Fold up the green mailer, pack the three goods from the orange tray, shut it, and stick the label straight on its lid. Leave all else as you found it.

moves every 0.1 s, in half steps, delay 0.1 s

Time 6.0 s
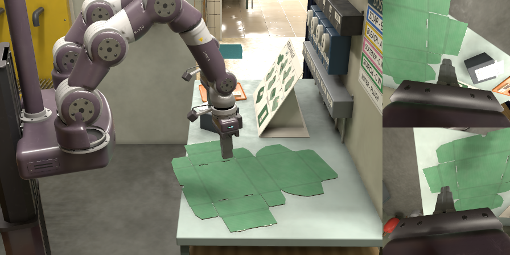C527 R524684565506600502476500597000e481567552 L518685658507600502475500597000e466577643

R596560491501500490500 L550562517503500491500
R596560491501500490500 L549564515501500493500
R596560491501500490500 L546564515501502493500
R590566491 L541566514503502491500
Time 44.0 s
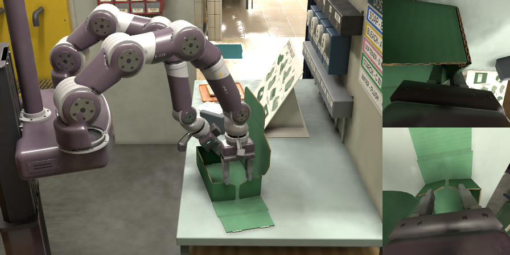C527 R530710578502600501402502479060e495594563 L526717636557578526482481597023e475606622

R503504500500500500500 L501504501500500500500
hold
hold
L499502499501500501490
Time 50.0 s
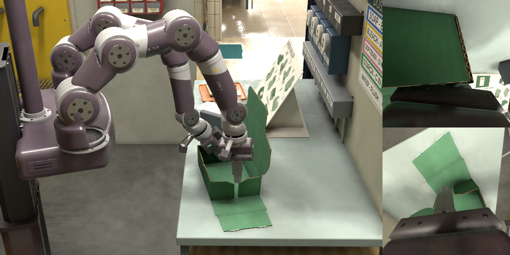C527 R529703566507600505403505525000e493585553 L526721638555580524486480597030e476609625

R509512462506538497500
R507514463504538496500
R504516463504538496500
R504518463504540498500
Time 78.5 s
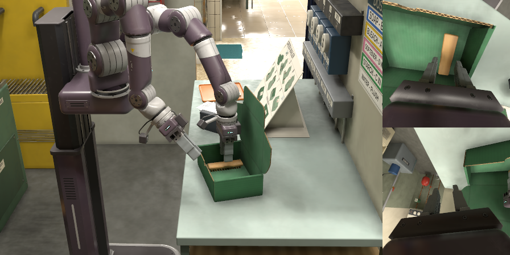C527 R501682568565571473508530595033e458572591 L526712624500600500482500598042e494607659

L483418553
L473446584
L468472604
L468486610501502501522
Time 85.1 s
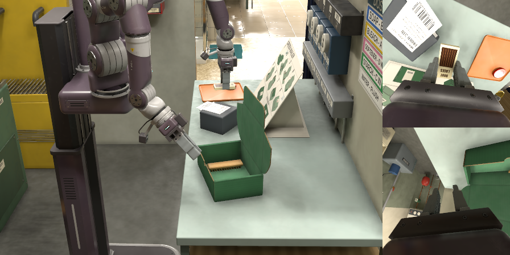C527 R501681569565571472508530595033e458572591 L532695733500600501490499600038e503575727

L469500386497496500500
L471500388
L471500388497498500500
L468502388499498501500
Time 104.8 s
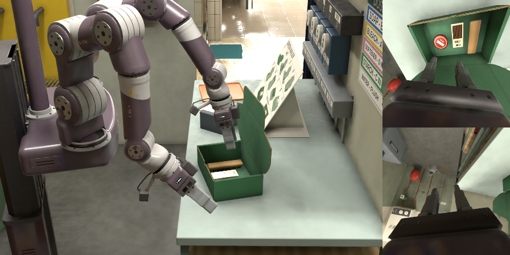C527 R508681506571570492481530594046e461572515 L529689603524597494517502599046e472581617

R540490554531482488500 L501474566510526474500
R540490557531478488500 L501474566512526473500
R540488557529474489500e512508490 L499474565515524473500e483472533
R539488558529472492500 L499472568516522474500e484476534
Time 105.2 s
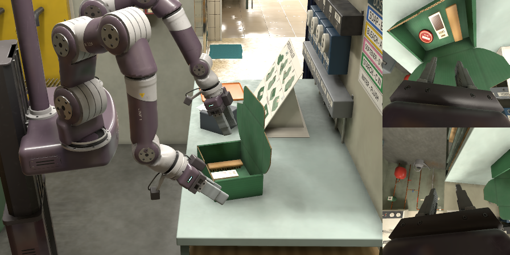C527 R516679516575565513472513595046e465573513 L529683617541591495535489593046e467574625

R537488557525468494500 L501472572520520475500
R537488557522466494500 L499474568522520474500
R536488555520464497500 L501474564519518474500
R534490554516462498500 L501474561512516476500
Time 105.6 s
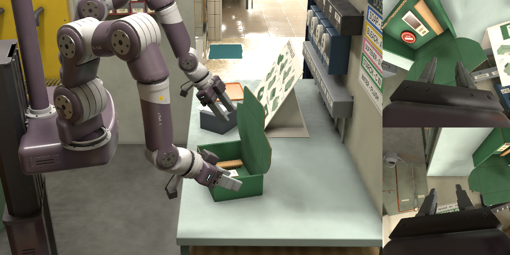C527 R524677528572557540453498588046e470576512 L529677630557582498546470584046e463569632

R533490553510460501500 L503478552494514478500
R531490551504460501500 L504482542475512482500
R531492551501460501500 L504486534466514490500
R531494549499460501500 L505488530464516494500
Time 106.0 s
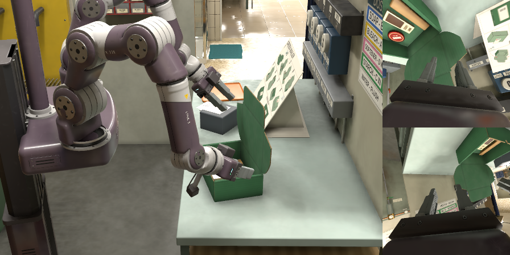C527 R531674539557553563431491571046e477578513 L530672641569571490549464579046e461568642

R530494544493462502500 L508492527466520498500
R527494542489464503500 L508492527467524500500
R527494542486464503500 L508494527475528506500
R527494542484464502500 L508498527483532509500
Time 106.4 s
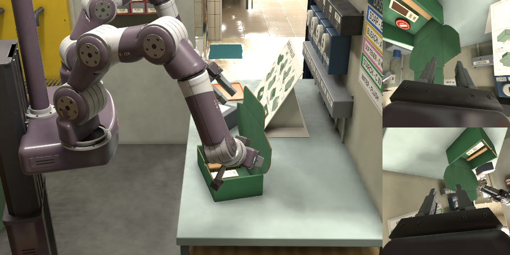C527 R537673548537557574414492550046e484579517 L531669647568564464559482579046e463571656

R530494539482466502500 L508500524493534513500
R528496537477468501500 L506502522501534517500
R529496536476470499500 L505504524509534520500
R531496537474472498500 L502506524516530521500
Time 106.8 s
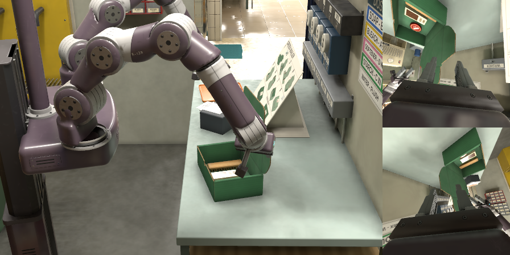C527 R543672557517567572404495527046e490580525 L533669652550567445577494563046e466577664

R531496537472476498500 L502506524522526521500
R531494534470478497500 L502504521523522519500
R519496521481486496500 L502502513516514512500
R506498508
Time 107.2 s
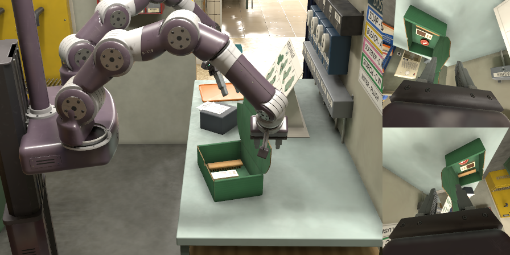C527 R549672564506579561401499511046e494580534 L534670657531578446588499548046e470580664

hold
hold
hold
hold
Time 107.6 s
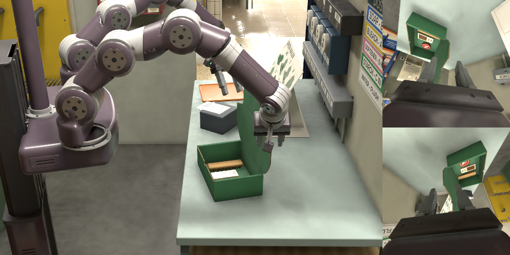C527 R551671566504582557400501506046e494580535 L534670658526582449590500544046e471580663

hold
R496500499 L496500499
hold
hold
L499502499
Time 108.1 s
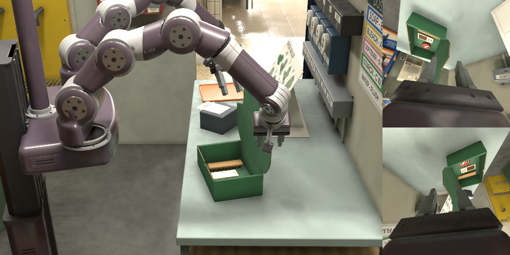C527 R550671565504582557400501507046e494580535 L534670658526582449590500544046e471580663

R497502500
R498516511 L500516489
R498544531 L506542473
R499566545 L513564460
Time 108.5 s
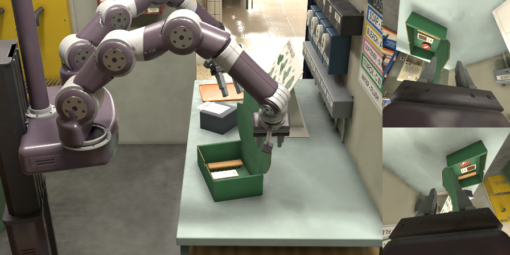C527 R550673567504582557400501507046e494581535 L534672656526582449590500544046e471581663

R502574551 L517572456
R501562542 L514560461
R495542528500502500500 L505542472
R489524517500500500474 L497524480500500500474
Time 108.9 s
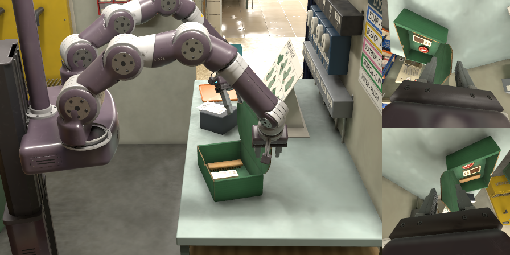C527 R551687576504582557400500506046e499589541 L538685648525582448590500544046e477589660

R489512509 L494510489
R493506504 L494504495
hold
hold
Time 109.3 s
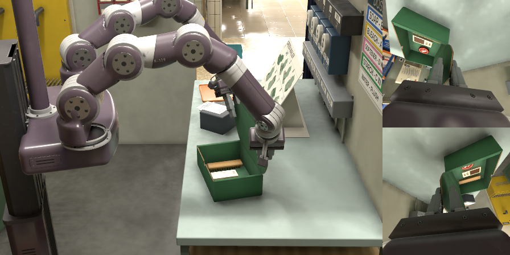C527 R549689578504582557400500506020e499591542 L537687646525582448590500544020e478590659

hold
R497500500500500500480 L497502500501500499480
hold
L497500500500500500500
hold
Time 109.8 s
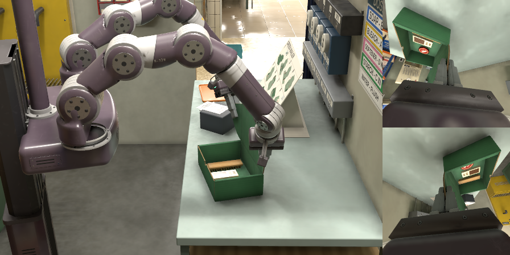C527 R549689578503582557400500506007e499591542 L537687646526582449590499544006e478590659

R496500499499510499500 L496500499500492500500
R490500499500526497500 L490500496500476500500
R484500499500536497500 L484500493500464500500
R482500502500538500500 L481500491499462501500
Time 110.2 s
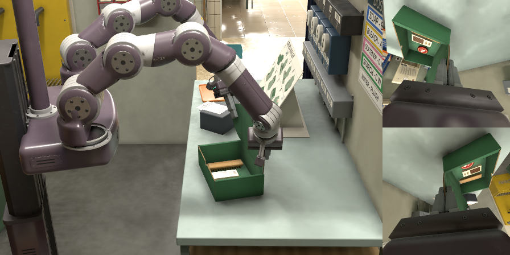C527 R549689578508582557401500514006e498589543 L537687645530582451586499550006e477588658

R483500503500538500500 L484500491500462503500
R485502505500538500500 L488502489500462503500
R483502506500538497500 L487502488500462500500
R482502508501536496500 L485502486500462497500
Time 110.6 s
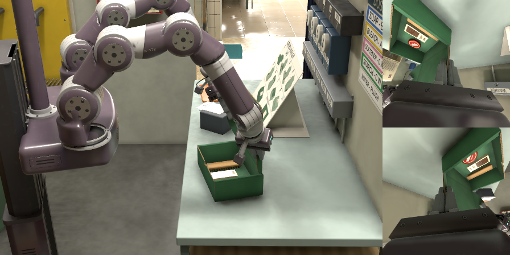C527 R546689579523582553409500541006e493584544 L534687644542581461569499572006e474583655

R482502508501536493500 L484502485500464494500
R480504509502536489500 L484504485500466492500
R480504509504534487500 L485504483501466490500
R482504510504532487500 L485504483500466489500
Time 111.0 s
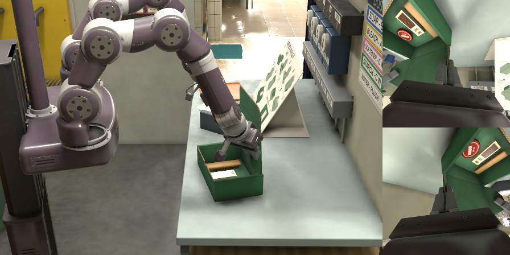C527 R542689580541580545424503565006e485583548 L532688642555579474546497589006e470580649

R483504512505534489500e450518521 L487506482498466490500e489506479
R483506512507534487500 L490506482497466489500
R486506515507532487500 L490506482498466487500
R485506516508532488500 L490506482498468487500
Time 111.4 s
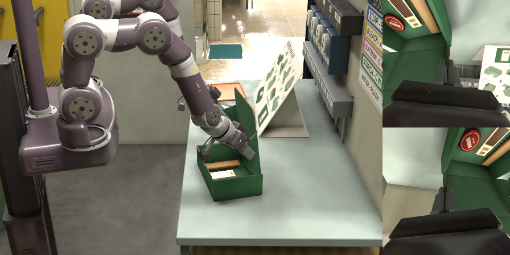C527 R539690581555575536442505581006e474586552 L529688640565575488524495597006e468581642

R485506516509532487500 L492506482495468487500
R488506516509532487500 L495506482497468486500
R491506516509532487500 L495506482495468487500
R491506516509532487500 L495508482494468486500
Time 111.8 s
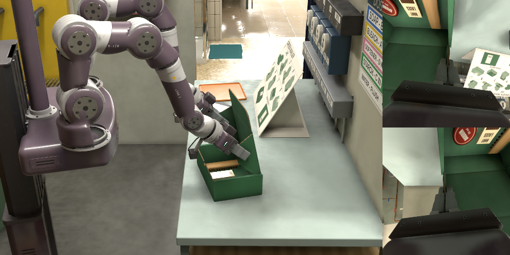C527 R536691583570568522468502595006e468590557 L527690637574567507493497600006e468584633

R488510513511524483500 L494510483495476482500
R485514510508512474500e505536535 L490514485501488473500
R482520505506504467500 L487520488503496467500
R482524505506500462500 L485522489507500463500
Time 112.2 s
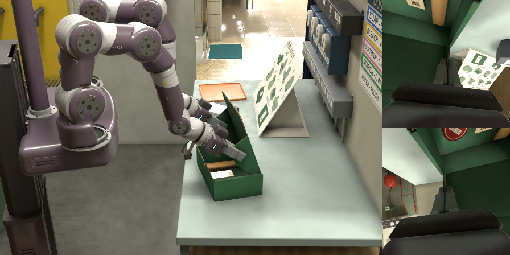C527 R534693584581557512488497599006e467595564 L525691635580557520474502597006e470591624

R483526503506498462500 L485524489509504462500
R483526503506498462500 L485526489509504462500
R485528505504498460500 L487526491509504462500
R485530505504496460500 L488528489509504462500
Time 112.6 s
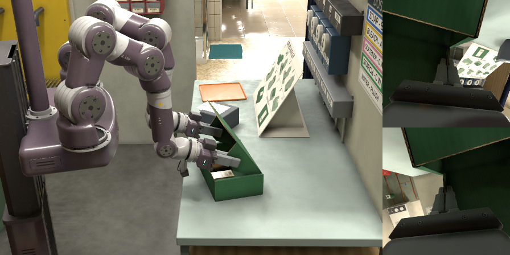C527 R530698583593533513488495599006e467611568 L522696634592533523474504596006e472609620

R487524505502496469500 L490522490506504470500
Re531538534
hold
R497502506497500500500 L503502491500502500500
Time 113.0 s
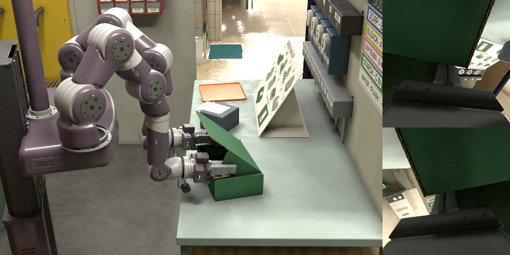C527 R528702583598512515486494599006e469626572 L520700634596512524475505597006e471626618

hold
R500502506
hold
R500502506497498500510
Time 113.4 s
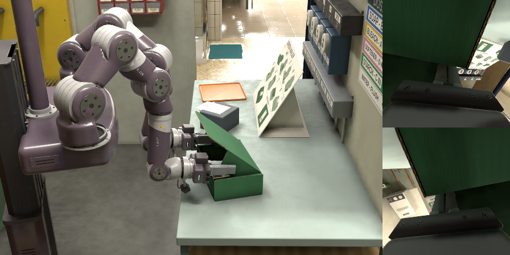C527 R528702583598512514486494599006e471626574 L519700634596512524475506597006e471626618

hold
L501500493
hold
R489500500
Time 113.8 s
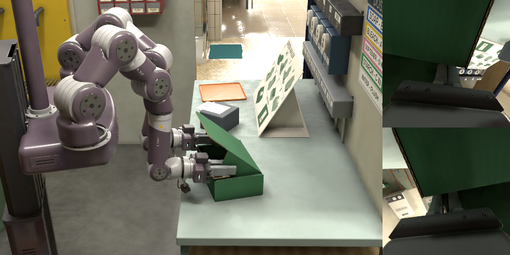C527 R528702583598513515486495599017e471626574 L520700634596513524475505597006e471626617

R467498497
R445494495
R428492492
R437494485497502506500
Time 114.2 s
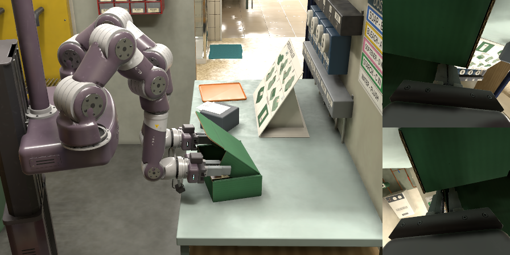C527 R523701582598513515485495599017e467625576 L520700633596513523476506597006e471625618

R465494473491504522500
R487494464487508532500
R494494456486510536500 L501502499501500499500
R494490456490510537500
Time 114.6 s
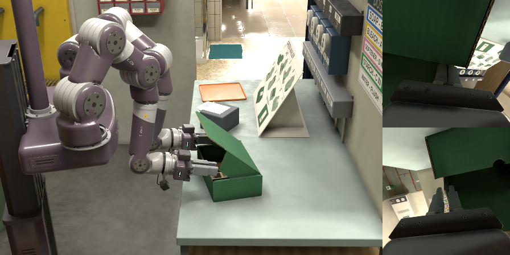C527 R514700577596526511489499599016e464616577 L520700633596513523476505597006e471625617

R494480456491512538500
R495464462494510538500
R496446469498506540500
R497428480503498538500
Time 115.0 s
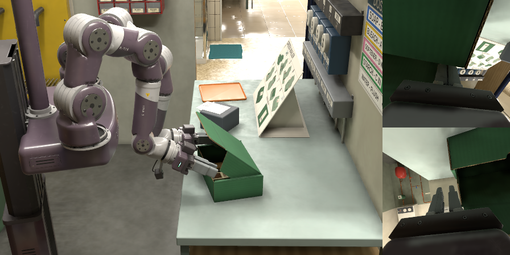C527 R513697570587549503495503600016e466597570 L520700633597512523476505597006e471626618

R497410492504490537500
R500408508502478530500
R505418527498468520500
R510436539493464513500
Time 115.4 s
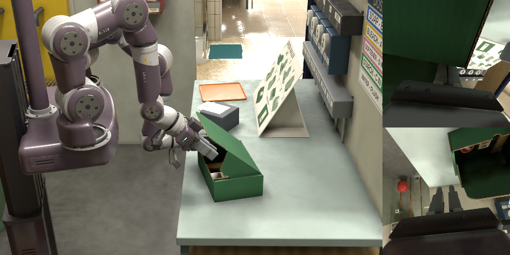C527 R512678568569571509488499599016e459570555 L520700633597512523476505597006e471626618

R514454546492462509500
R513468548490462507500
R513474548486462506500
R511478546483462503500
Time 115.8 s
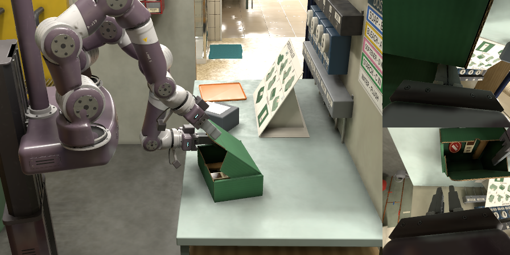C527 R515668576559577522462502593016e453561551 L520700633597512523476505597006e471626618

R510482545482464502500
R507486542480464503500
R506488541480464503500
R506492541480466503500
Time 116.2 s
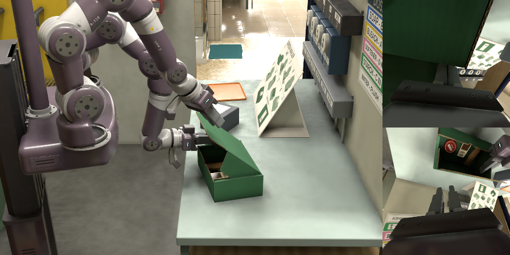C527 R517664586551582526439512578016e453559552 L520700633597513523476505597006e471626618

R506496541480466503500
R504500542479466505500
R504502542479466505500
R503506541480464506500
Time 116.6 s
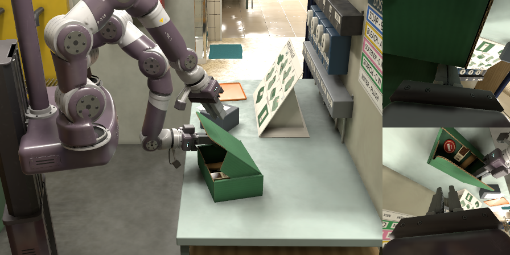C527 R518663594542587525421521558016e456559556 L520700633597513523476505597006e471626618

R501508540482464508500
R500510538482466508540
R500512538482466508500
R503512538482466508500
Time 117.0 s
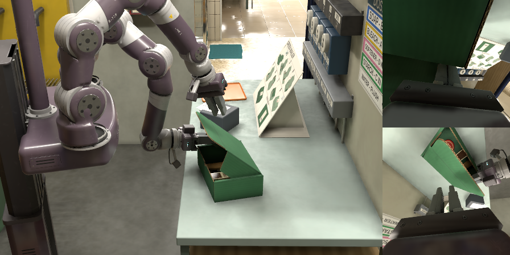C527 R519664601532592522410523536016e461561562 L520700633597513523476505597006e471626618

R504512537482466508500
R503510535480466506500
R503510535480466503500
R503510535479466502500 L500500500500500500510
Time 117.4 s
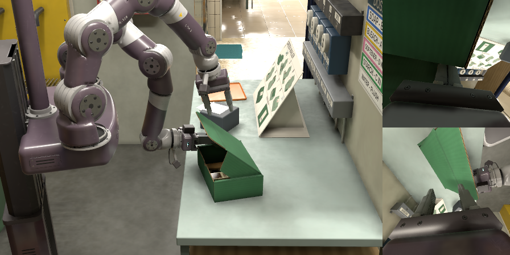C527 R520666610521597515402520506056e466565569 L520700633597513523476505597006e471626617

R504512534477468504500
R504508525482476502500 L489500498
R502504513492488500500 L469498493
L446494488
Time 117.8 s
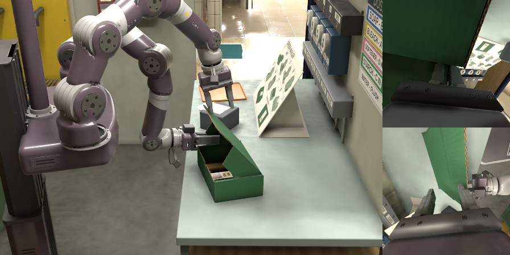C527 R521668617517599504403517481056e469570576 L519700633596513523476505597016e471625617

L429490483
L440494488500504503484
R499502499 L473502497500514511500
L497508506502520518500
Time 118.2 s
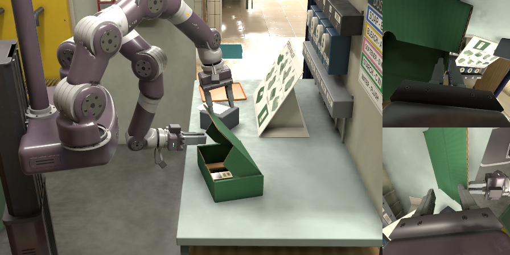C527 R520668617517599504404517480056e470570577 L507699630597514522477505597015e467625611

L506510511502522521500
L506508508502524521500
L504508507502524521500
L507512507502520516500
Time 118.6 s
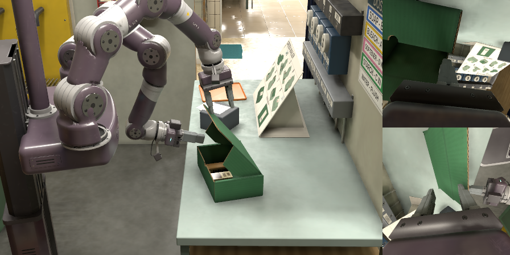C527 R521668617517599504404517480056e470570577 L508700632596527508492501600000e471619625

L514518505
L516522504
L508524500
L501518499
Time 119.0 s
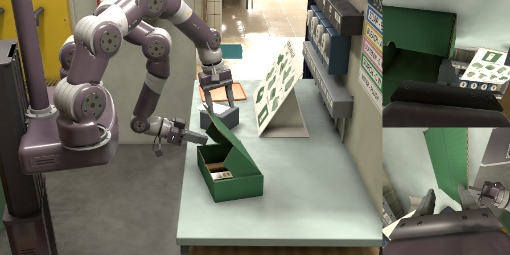C527 R521668617517599504404517480056e470570577 L510703633594534500500500600000e472618633

hold
hold
L496514502500500506500
hold
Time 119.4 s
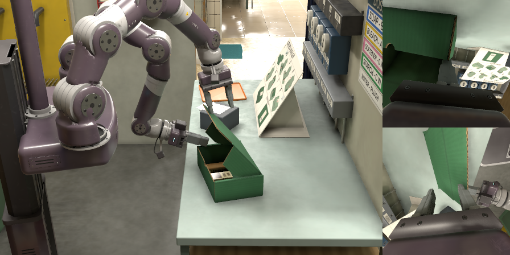C527 R520668617517598504404517480056e470570577 L511704633595532500500500600000e472620633

hold
hold
hold
R501502501
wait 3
R484520491
R468538484500502500500
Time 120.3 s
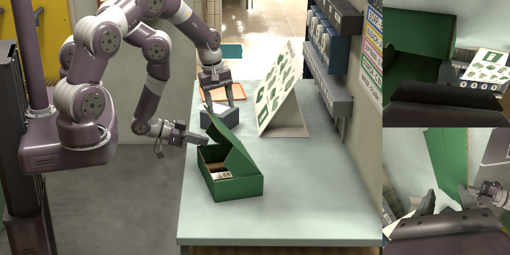C527 R520668617517599504404517480056e470571577 L511704633595532500500500600000e472619633

R467544486
R477538492
R486538495
R491540497
